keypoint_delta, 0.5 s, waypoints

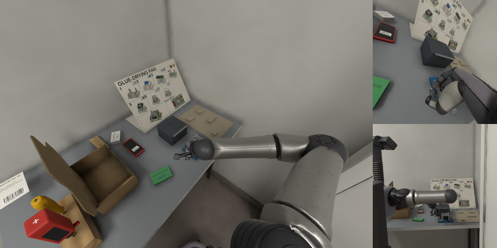R -3 545 359, -24 97 -3, -9 1 100, 0, tips 15 30 90, 16 46 91, 6 37 56, -8 35 50. Base. Head -27 44. Camera 595, 0 70 72, 100 0 0

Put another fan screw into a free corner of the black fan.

R537493513454484490454485499t500503499i501498499m500500500r500500500 B500500500
